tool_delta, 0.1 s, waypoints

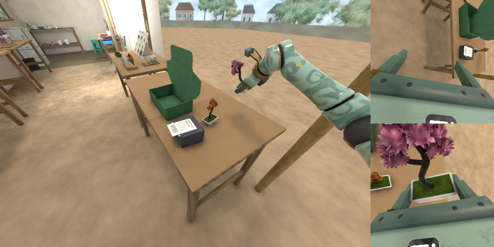R 278 255 563, -5 73 68, 67 -48 56, 85. L -389 166 87, 12 73 67, 88 -39 27, 110. Base. Head -12 42. Camera 1173, 0 67 74, 100 0 0

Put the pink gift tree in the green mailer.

R501499500500501500494 L500499500 B528559449 E502500
